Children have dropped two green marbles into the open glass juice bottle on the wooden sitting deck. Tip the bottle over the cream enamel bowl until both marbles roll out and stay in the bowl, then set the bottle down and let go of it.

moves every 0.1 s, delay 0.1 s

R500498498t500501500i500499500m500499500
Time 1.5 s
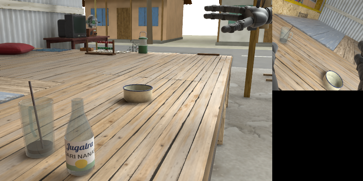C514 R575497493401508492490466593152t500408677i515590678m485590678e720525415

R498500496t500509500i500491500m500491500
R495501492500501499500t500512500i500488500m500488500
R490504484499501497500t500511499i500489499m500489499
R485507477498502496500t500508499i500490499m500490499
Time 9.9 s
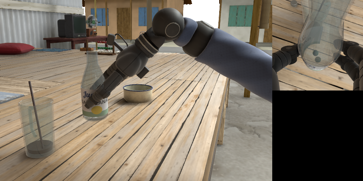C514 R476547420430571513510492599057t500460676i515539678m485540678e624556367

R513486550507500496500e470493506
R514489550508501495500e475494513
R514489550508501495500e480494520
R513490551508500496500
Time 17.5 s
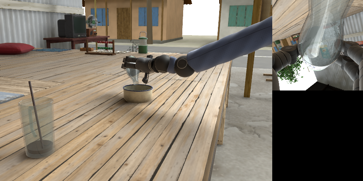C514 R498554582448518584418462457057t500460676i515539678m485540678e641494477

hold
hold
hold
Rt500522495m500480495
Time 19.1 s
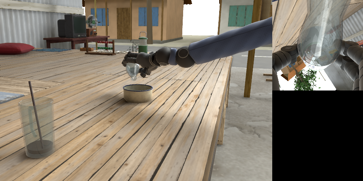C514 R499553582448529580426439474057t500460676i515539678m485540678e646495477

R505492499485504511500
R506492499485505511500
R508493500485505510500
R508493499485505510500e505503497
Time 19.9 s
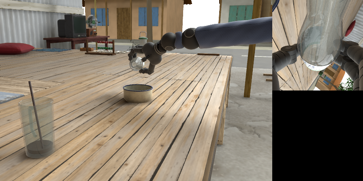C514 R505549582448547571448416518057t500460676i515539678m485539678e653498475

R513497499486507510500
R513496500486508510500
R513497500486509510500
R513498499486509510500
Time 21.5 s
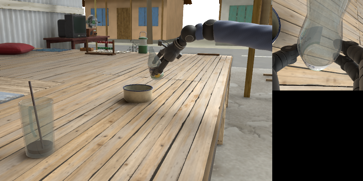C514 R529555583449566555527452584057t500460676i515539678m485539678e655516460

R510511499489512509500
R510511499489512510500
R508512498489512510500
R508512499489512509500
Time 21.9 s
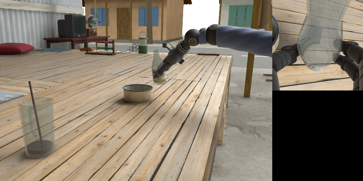C514 R533561583449568552548472583057t500460676i515539678m485539678e652521455

R506512499489512509500
R505513499490512509500
R503515498492510508500e490506492
R501514499494508506500e492504495
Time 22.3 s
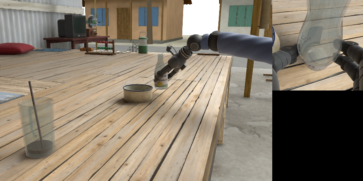C514 R536568583448569550564493577057t500460676i515539678m485539678e647526450

R501512499496505504500
R500508498
R500503499
R500501499
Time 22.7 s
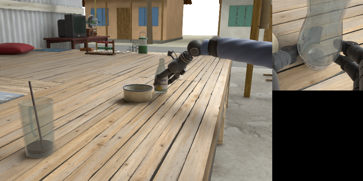C514 R536573583447569549569500573057t500460676i515539678m485539678e645528447

hold
hold
R500498498
hold
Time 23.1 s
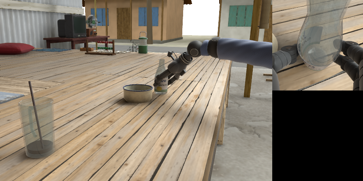C514 R536573583447569549568500573057t500460676i515539678m485539678e645528447

hold
R500499499
R500500499
R500501499
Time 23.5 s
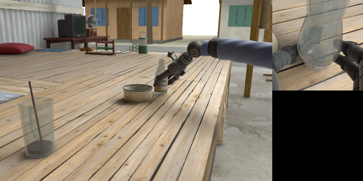C514 R536574583447569550568500573057t500460676i515539678m485539678e645528447

R500498499
hold
hold
hold
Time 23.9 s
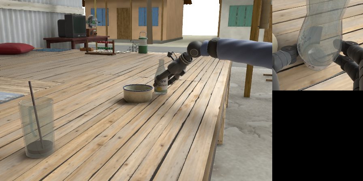C514 R536574583448569550568500573057t500460676i515539678m485539678e645528447

hold
hold
Rt500512498i500491498m500490498
Rt500501500i500499500m500499500
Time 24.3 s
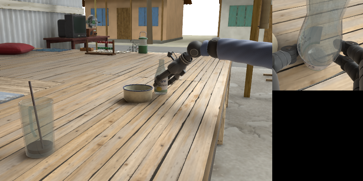C514 R536574583448569550569500573057t500459676i515539678m485539678e645528447

Rt500499500i500501500m500501500
Rt500498500i500503500m500503500
Rt500497500i500504500m500504500
Rt500493500i500509500m500508500
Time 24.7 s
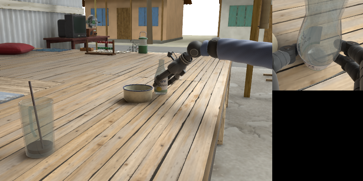C514 R536574583448569550569500573062t500457677i515541678m485542678e645528447

Rt500491500i500509500m500508500
Rt500494500
Ri500503500
hold
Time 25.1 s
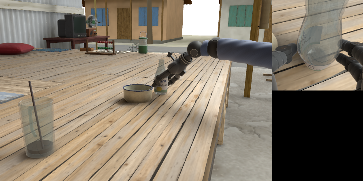C514 R536574583447569550569500573078t500449677i515550678m485550678e645528447

hold
hold
R503495496t500492500i500508500m500508500
R506491494
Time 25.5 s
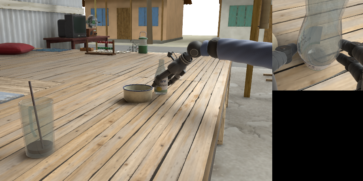C514 R536574583447569549569500573079t500449677i515550678m485550678e645528447

R510485490
R514478486
R519472480499497499500
R521467476498494497500
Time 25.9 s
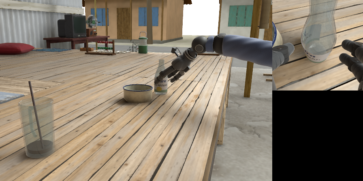C514 R541567578447569549568500573094t500441677i515557678m485557678e649530444

R521463472497490495500e511493509
R519463469495487494500e507487516
R516466471495488494500
R509473475496490495500
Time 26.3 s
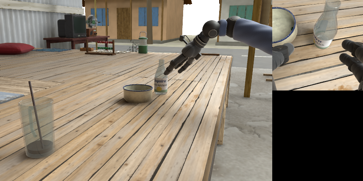C514 R549553565446574539557499582094t500441677i515558678m485558678e655529445

R504481482497492497500e501486518
R502487488497495498500e505486517
R501493493e503489512
hold
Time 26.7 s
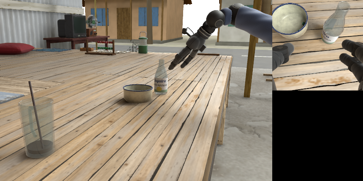C514 R551546558446578532550499587094t500441677i515558678m485558678e656525450

R500497499499499500500
R500498499
hold
hold
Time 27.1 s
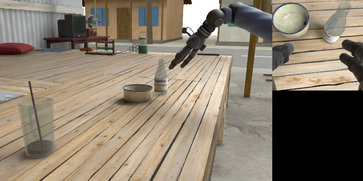C514 R551546558446578530549500587094t500441677i515558678m485558678e657524452

hold
hold
hold
hold
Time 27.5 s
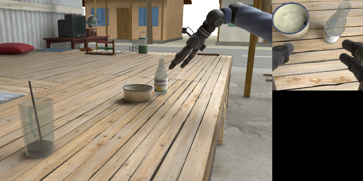C514 R551546558446578530549500587094t500441677i515558678m485558678e656524452

hold
hold
hold
hold
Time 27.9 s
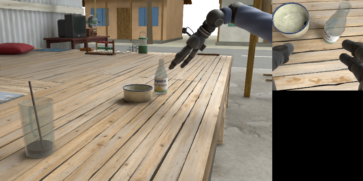C514 R551546558446578530549500587094t500441677i515558678m485558678e656524452

hold
hold
hold
hold
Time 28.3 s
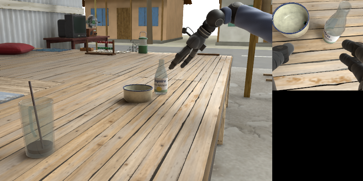C514 R551546558446578530549500587094t500441677i515558678m485558678e656524452

done
